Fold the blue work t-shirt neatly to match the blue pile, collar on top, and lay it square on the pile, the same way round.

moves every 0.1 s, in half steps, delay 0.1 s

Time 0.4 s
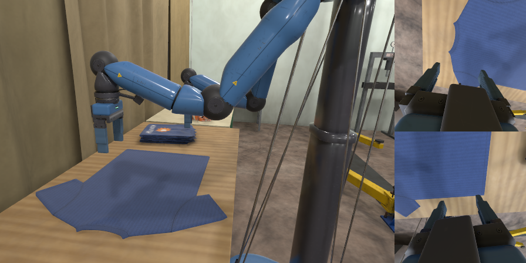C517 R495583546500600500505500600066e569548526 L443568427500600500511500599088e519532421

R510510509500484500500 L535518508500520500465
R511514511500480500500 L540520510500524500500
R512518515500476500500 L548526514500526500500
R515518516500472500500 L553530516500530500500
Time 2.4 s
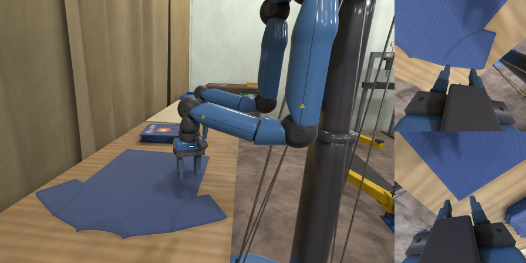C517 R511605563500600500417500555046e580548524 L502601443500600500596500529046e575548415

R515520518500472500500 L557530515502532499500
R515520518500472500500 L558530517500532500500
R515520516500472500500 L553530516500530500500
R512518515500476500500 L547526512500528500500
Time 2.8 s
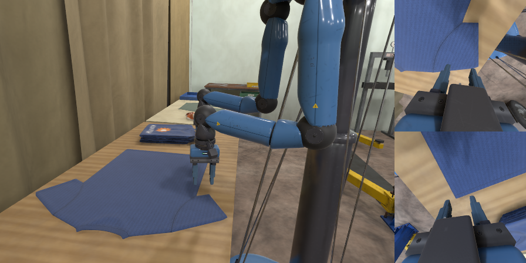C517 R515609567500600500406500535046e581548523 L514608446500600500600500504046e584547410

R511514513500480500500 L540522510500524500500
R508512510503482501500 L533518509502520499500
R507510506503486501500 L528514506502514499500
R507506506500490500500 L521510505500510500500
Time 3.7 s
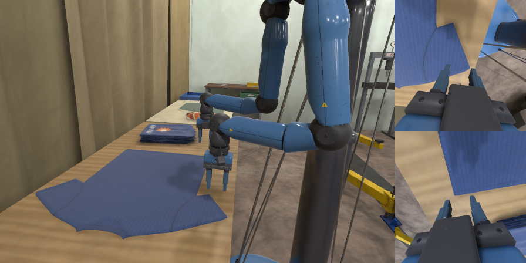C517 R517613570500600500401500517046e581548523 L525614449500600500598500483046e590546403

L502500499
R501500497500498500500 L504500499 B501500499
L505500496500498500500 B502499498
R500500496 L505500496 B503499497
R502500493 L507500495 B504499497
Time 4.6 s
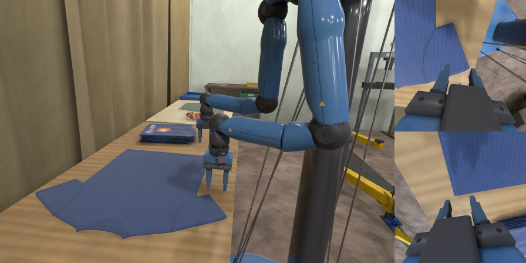C517 R517614570500600500401500517046e581548523 L525614449500600500598500483046e589545402

R506500487500496500500 L516498487500496500500 B508498492
R505500487 L519498488 B508498492
R505500485500496500500 L519500488500496500500 B508497492
R506500484500496500500 L521502487 B509497492
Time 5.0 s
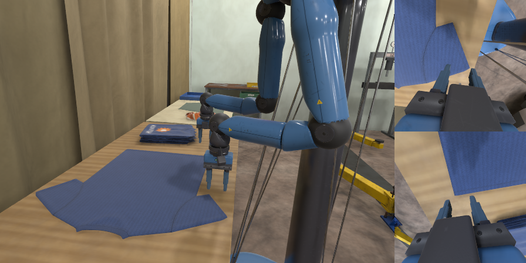C517 R518614570500600500401500517046e581548522 L525614449500600500598500483046e588543400

R508500483 L522500486500496500500 B510498491
R508500483500496500500 L523500483500496500500 B510498491
R507498482 L523500483500496500500 B510497490
R506498484500496500500 L524500485 B510497490
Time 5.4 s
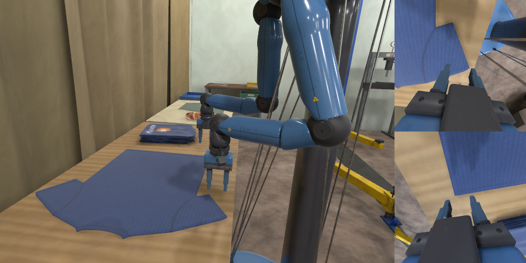C517 R518614570500600500401500517046e581548522 L526614449500600500599500483046e586541398

R508500485 L522498485500496500500 B510497491
R508500483500496500500 L524500484 B510498491
R507500483500496500500 L522500485500496500500 B510498490
R507500483500496500500 L522500485 B510497491
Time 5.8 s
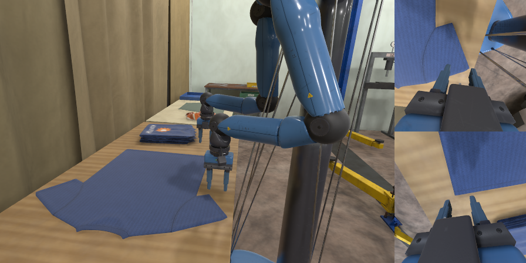C517 R518613570500600501401500517046e582548523 L526614449500600500598500483046e583539396

R505500484 L520500486500496500500 B510497492
R504500487498496501500 L520500487 B509498492
R505500488 L519500488500498500500 B508498492
R507500487500498500500 L519500488500496500500 B508498492
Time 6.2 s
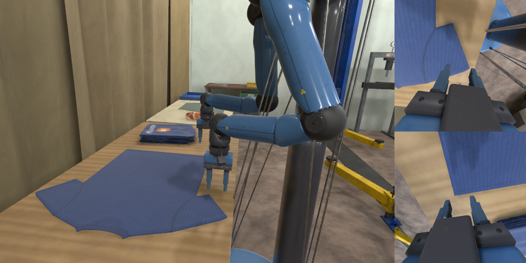C517 R518614571500600500401500517046e581547523 L525614449500600500598500483046e579536393

R507500487500498500500 L517498489 B507498493
R505500488500496500500 L515498490500498500500 B506498494
R504498491 L513500491 B505499495
R503498494 L510500492500498500500 B505499496
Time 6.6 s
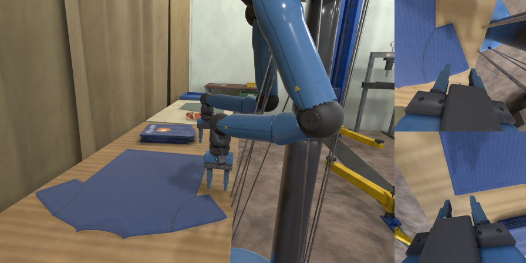C517 R518614571500600500401500517046e582547523 L526614449500600500598500483046e576534391

R503500494 L508500493 B504499497
R502500495500498500500 L507500496 B503499497
R501500497 L505500497 B502500498
hold
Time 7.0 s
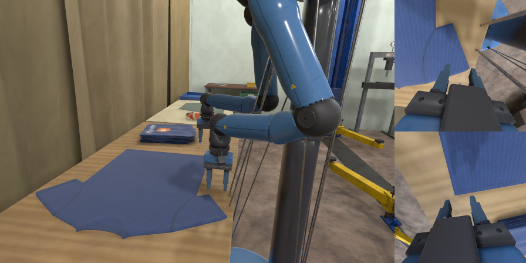C517 R518614571500600500401500517046e582546523 L525614449500600500598500482046e574532390

hold
hold
hold
hold
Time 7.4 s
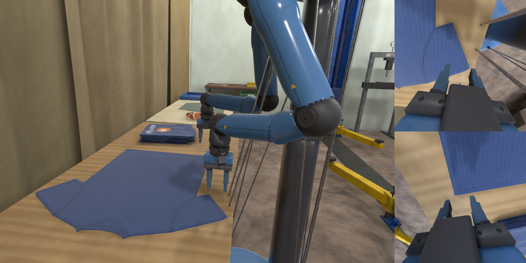C517 R518614571500600500401500517046e582546523 L525614449500600500598500482046e574532390

hold
hold
hold
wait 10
R500510500 L499510498
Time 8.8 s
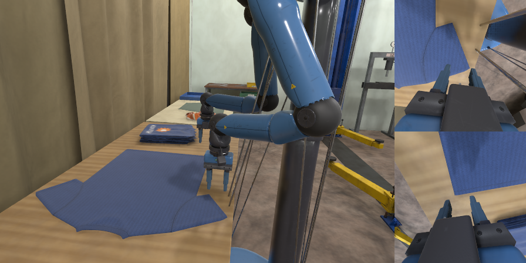C517 R518614571500600500401500517046e582546523 L525614449500600500598500482046e574532390

R497522499 L499522498
R496532500 L498532497
R496538500 L497538495
R496540500 L499540494
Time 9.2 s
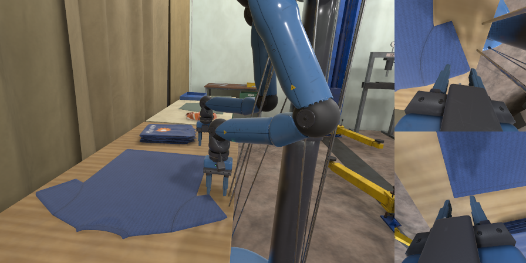C517 R517619571500600500401500517046e581547524 L525619448500600500598500482046e574533391

R496542500 L500540496
R496542500 L498540497
R496540500 L497540495500498500500
R496532500500500500500 L499534494
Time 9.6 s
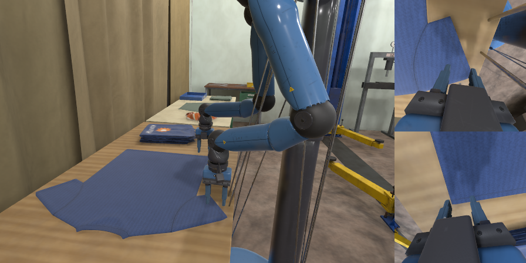C517 R516629571500600500401500517046e579547526 L525629447500600500598500483046e574535394

R497524502 L500524496
R498512501 L499512498
hold
R502500499
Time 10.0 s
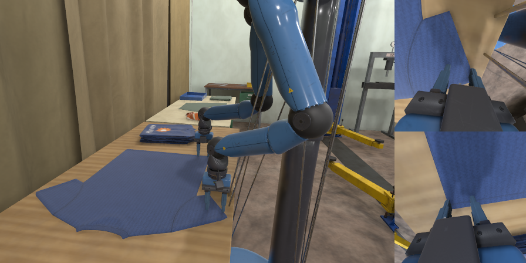C517 R516633571500600500401500517046e577547527 L524633447500600500599500483046e574536397

R502500499
hold
R500502500 L500502500
R500504500 L500506500
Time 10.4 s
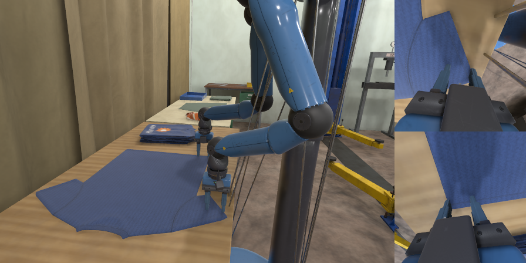C517 R516633571500600500401500517046e577547527 L525633447500600500599500483046e574536397

R500504500 L500506500
R500504500 L500506500
R500504500 L500506500
R500504500 L500504500
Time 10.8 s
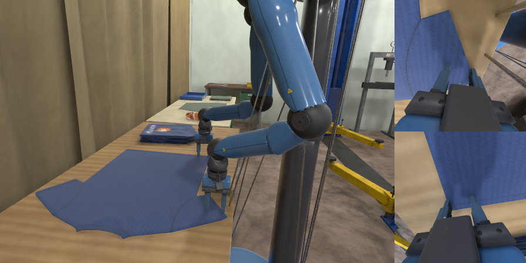C517 R516634571500600500401500517046e577547527 L524635447500600500599500483046e573536397

R500504500 L500504500
L500506500
R500502500 L500506500
L500506500
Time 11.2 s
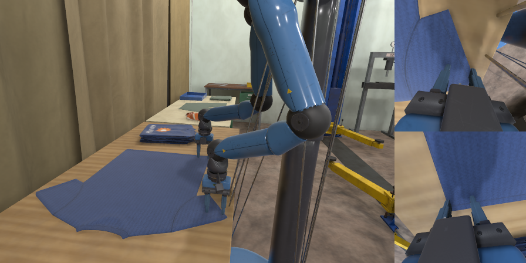C517 R516635571500600500401500517046e577548527 L524636447500600500599500483046e573536398

hold
R498502501
hold
R500500500
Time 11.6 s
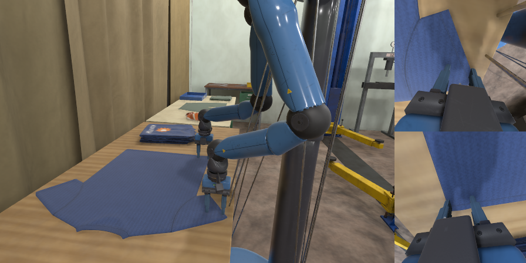C517 R516636571500600500401500517046e576548528 L525636447500600500599500483046e573536398

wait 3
R500502500
hold
hold
R500502500500500500495 L500504500500500500494
R497502499 L498504501
R496502500499500498490 L497506502500500500490
R494502501499500498490 L494506501
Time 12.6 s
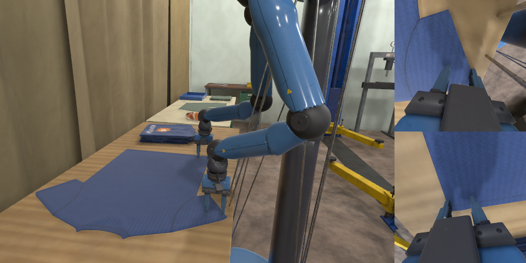C517 R516636571500600500401500517039e576548528 L524636447500600499599500483046e573537398

R496504500500500500497 L494504501501500502490
R494504501 L496504500501500502495
R496502500500500500495 L494504501500500500490
R494502501 L494506501
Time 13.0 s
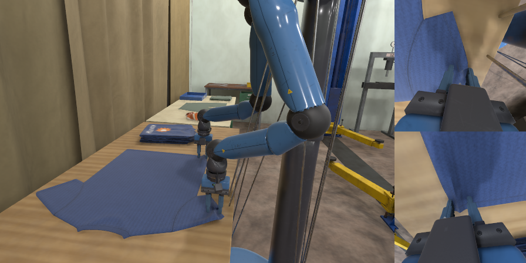C517 R514636571500600500401500517028e576548528 L524635447500600500599500483027e573537399

R494502501499500498496 L494506501500500500497
R494502501 L492504502
R496504500500500500496 L491504500500500500496
R494504501
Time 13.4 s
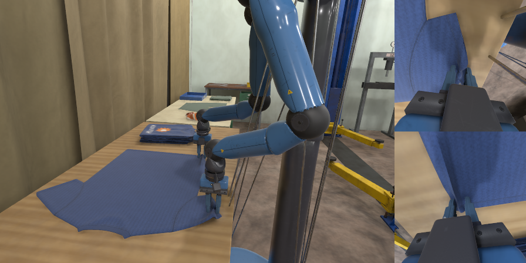C517 R513636571500600500401500517020e575548529 L522636447500600500599500483020e573537400

R494504501500500500496 L496504500501500502495
R494504501 L494504501
R496502500500500500495 L494504501500500500496
R494502501 L494504501
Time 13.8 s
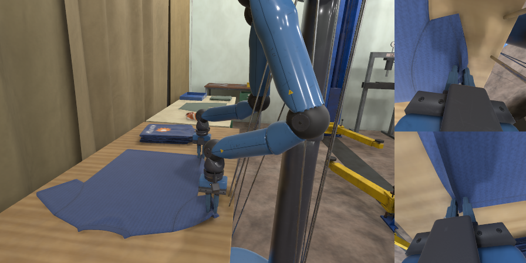C517 R513636571500600500401500517012e574548529 L521635447500600500599500483012e574537401

R494504501500500500497 L494504501500500500497
R494504501 L493506499
R494504501500500500495 L493504499500500500495
R492504502 L494504501
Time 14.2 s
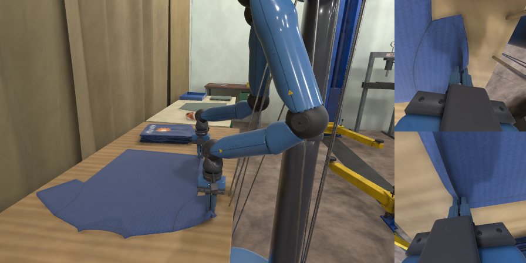C517 R512636571500600500401500517004e573548530 L520635447500600500599500483004e574538403

R494504501 L494506501
R496504500
hold
L497504502
R497504499
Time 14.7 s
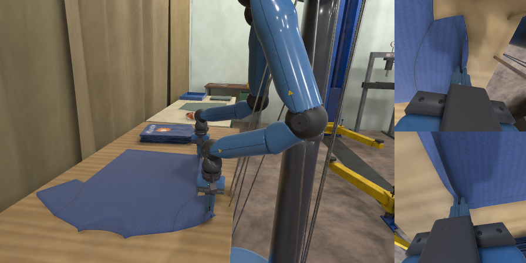C517 R511636572500600500401500517004e573548530 L520635448500600500599500483004e574538404

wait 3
R498500501 L498500501
R498496501 L498494501
R497490499 L498488501
R499486498 L500484500
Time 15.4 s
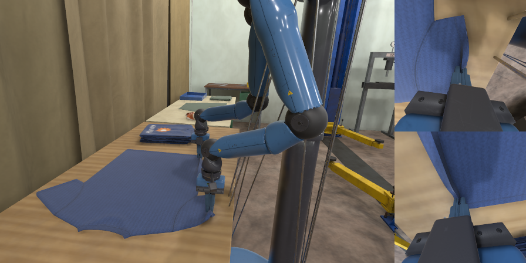C517 R511635572500600500401500517004e573548530 L519635448500600500599500483004e574538403

R500484500 L502484499
R501484502 L502482499498500501500
R500488500 L500486500
R500490500 L498490501
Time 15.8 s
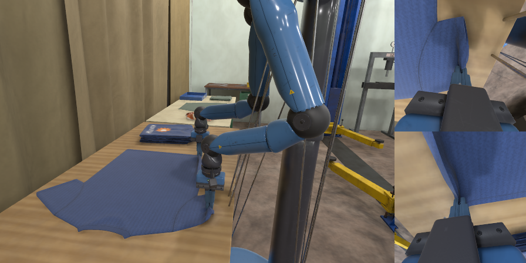C517 R511632572500600500401500517004e574548530 L520631448500600500599500483004e575537402

L500494500
R500500500497500499500
R500500500
hold
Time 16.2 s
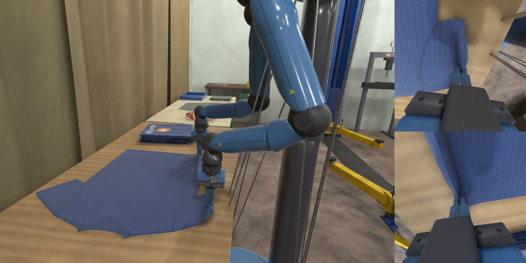C517 R511631572500600499401500517004e574548530 L519630448500600499599500483004e575537401

hold
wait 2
B499500500
B491499500
B477499500
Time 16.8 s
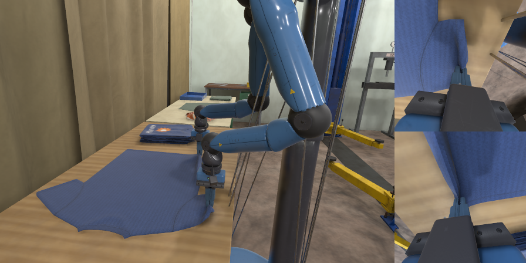C517 R511631572500600499401500517004e574548530 L520630448500600500599500483004e575537401

B463498500
B452497500
B446496500
B447497500
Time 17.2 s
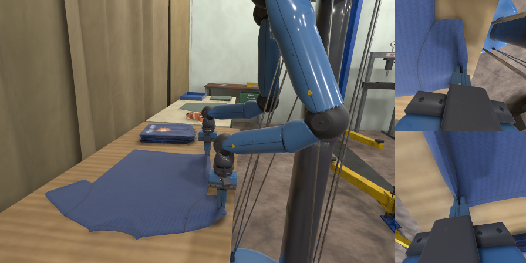C517 R524631569501600499401501517004e588548527 L533630445500600499599500483004e590537399

B453497500
B464498500
L489502501 B479498500
hold
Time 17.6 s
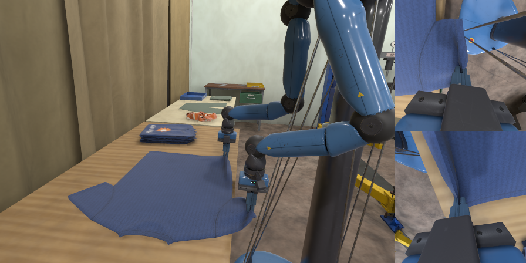C517 R547630565499600499401499517004e609548523 L556630441499600500599501483004e610537395

hold
hold
hold
hold
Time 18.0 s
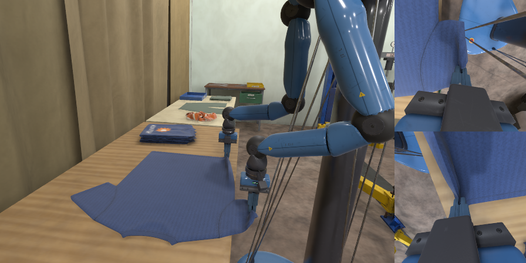C517 R547631566500600499401500517004e611548523 L556630442500600499599500483004e612537395

hold
hold
hold
hold
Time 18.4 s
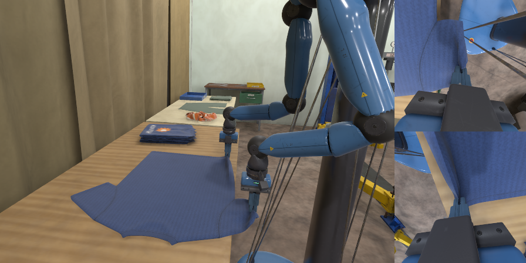C517 R548630565500600499401500517004e611548523 L557630441499600500599500483004e612537395

hold
hold
hold
hold
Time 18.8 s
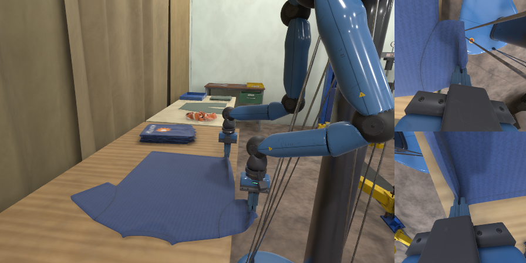C517 R547631565500600499401500517004e611548523 L556630441500600499599500483004e612537395

hold
hold
hold
R498498501 L498492501
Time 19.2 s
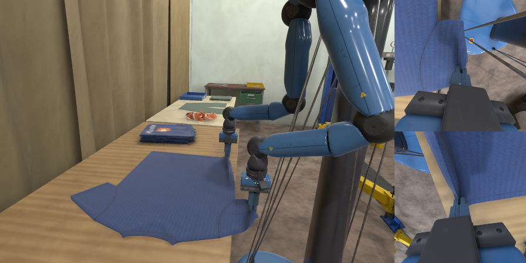C517 R548631565500600499401500517004e611548523 L556630441500600500599500483004e612537395

R498496501 L497484499
R497492499 L496478500
R496492500499500498500 L492472502
R494490501 L485464502
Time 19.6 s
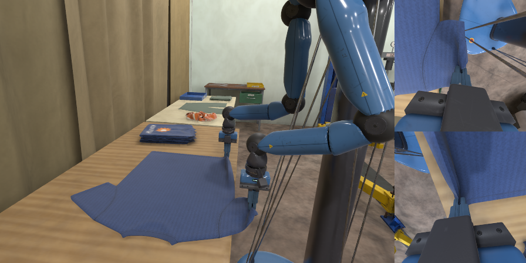C517 R547630565500600499401500517004e611548524 L556627442500600500599500483004e613537395

R492488502501500497500 L480458502
R489488501500500496500 L472454504499500498500
R487488501 L466452505
R486488503500500496500 L458450508499500498500
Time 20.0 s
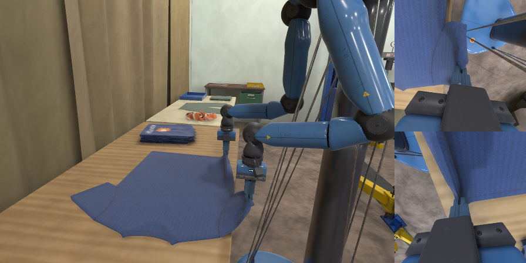C517 R545627566502600499402503517004e609548525 L551618442500600500599500483004e614537399

R484488504499500494500 L452452509499500498500
R483490503498500492500 L446456510499500498500
R483490503498500492500 L441462510499500498500
R481492504498500492500 L437466511499500498500
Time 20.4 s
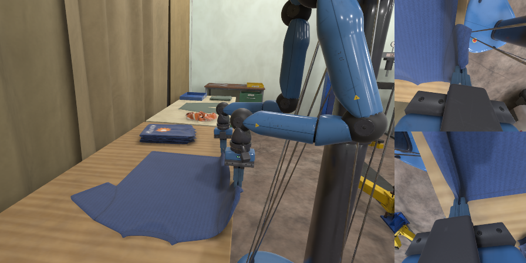C517 R542625566506600498402507517004e605548528 L541607444501600499599499483004e610541406

R479494503498500492500 L433470511499500498500
R480496502500500491500 L431478512498500497500
R481496504500500491500 L429484513
R481498504498500492500 L427488514499500498500
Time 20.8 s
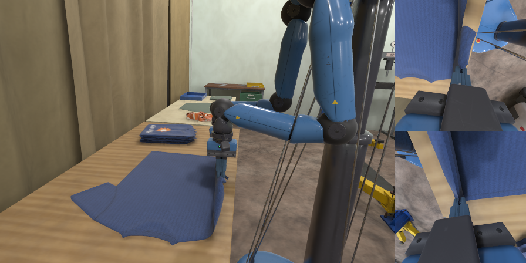C517 R537624567513599497402513517004e598548531 L526601447503600499599497483004e597546415

R481500504498500492500 L425494513501500497500
R480502502499500489500 L426502512
R479502503499498489500 L426508512499500498500
R480502505499500489500 L429514513499500498500
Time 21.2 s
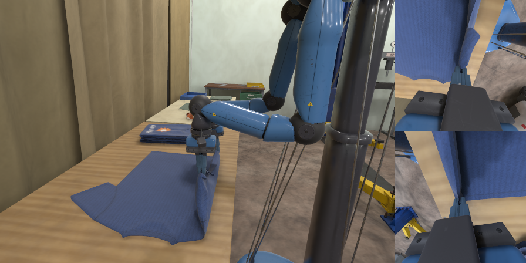C517 R533624568520598496404520517004e591547535 L510600449505600499598495483004e581548423

R483504503499500489500 L431518512499500498500
R483508503497500490500 L433524511499500498500
R483508503497500490500 L437530511499500498500
R483508503499500489500 L441536510501500497500
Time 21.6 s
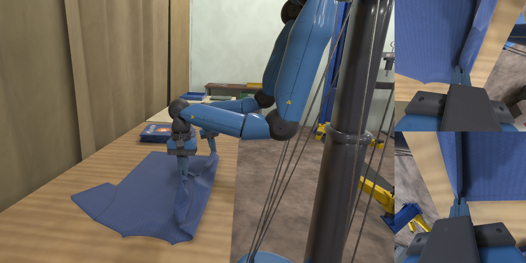C517 R529625569527596494405528516004e582545539 L494604452507600498598492483004e566547428

R485510502498500488500 L446540510
R486512503498500488500 L450544510499500498500
R486512503499500489500 L456546507499500498500
R489512501499500489500 L462548506499500498500
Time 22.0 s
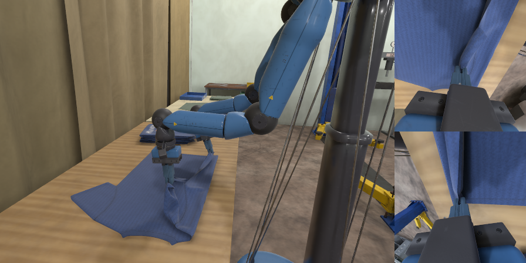C517 R526628569536593492408537516004e571542543 L482613454510599498598490483004e552544432

R492512502498500488500 L469550506499500498500
R492512502499500489500 L477546504
R494510501500500491500 L483542503501500497500
R496508500500500491500 L489536501
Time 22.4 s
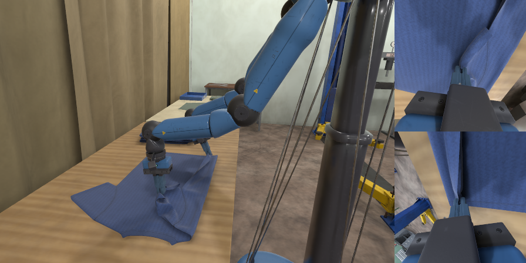C517 R523631570544589491412545515004e559535548 L475624456512599497598488484004e540539435

R497506499499500494500 L494528501
R498502501498500497500e446452522 L498522501500500500500
R502500499e447448523 L498516501
Re466464513
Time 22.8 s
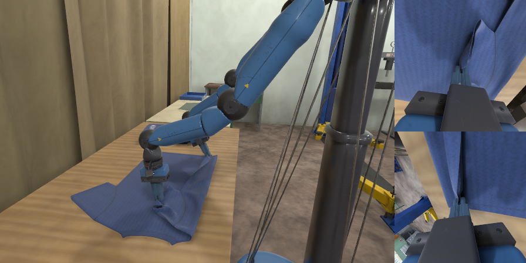C517 R523632570548587490414549515004e547525553 L473631456513599497598487484004e533535437

hold
hold
hold
L502500499
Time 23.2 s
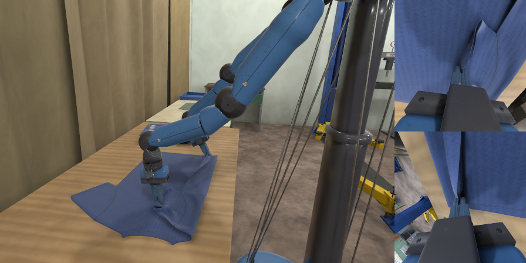C517 R523632570548587490414549515004e543521554 L473632456513599497598487483004e532534438

hold
hold
hold
R497504502501500502510e533534486 L500500500500500500510
R498502501503500505506e573570470 L499500498500500500506
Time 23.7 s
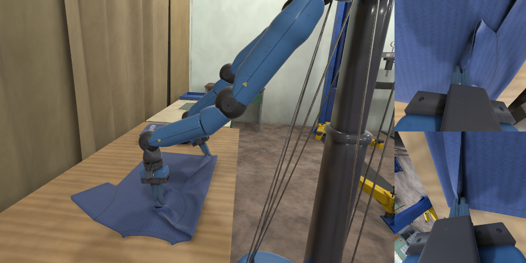C517 R522632570548587490414549515004e543521554 L473632456513599497598487484004e532535438

R503498498502500508500 L499500498501500502500
R503496498500500509500
R500500500501500511508 L498500501499500503507
R494502501503500517500 L494500501500500504500
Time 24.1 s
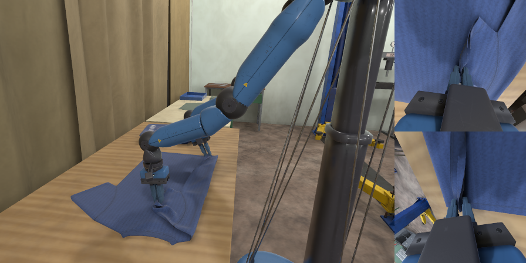C517 R522632570542590492411543516010e557533549 L473633456512599498598488484009e532535437

R494502501505500525516 L492502502501500506517
R494502501507500528500 L492502502502500508500
R494502501506500531506 L494500501502500508510
R491502500507500533500 L494500501502500508500
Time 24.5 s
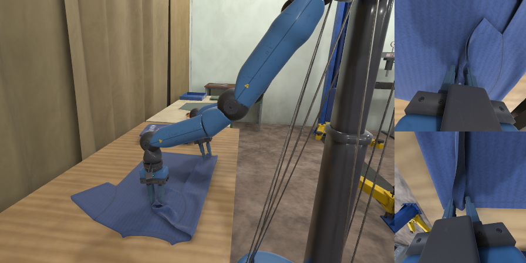C517 R521633570525597495405525517032e570541543 L471633456507600499598493483032e534536437

R493502499506500531504 L491500500501500511504
R494502501506500527500 L494502501
R494502501505500520500 L496502500500502504500
L496500500
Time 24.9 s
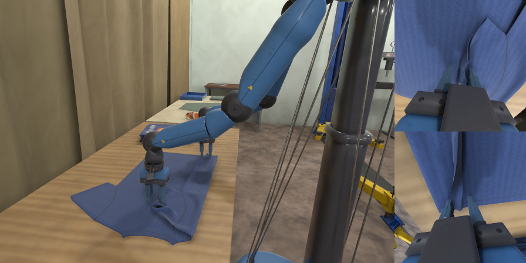C517 R519633570503600500402503518036e584546538 L469633456502600499599498483036e536537436

L500500500501500502500
hold
hold
hold
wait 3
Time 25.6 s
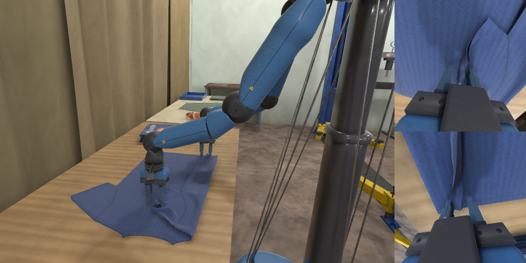C517 R519633570501600500402501517036e586546537 L469633456500600500598500483036e537538436

R503500501
hold
hold
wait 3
B504500501
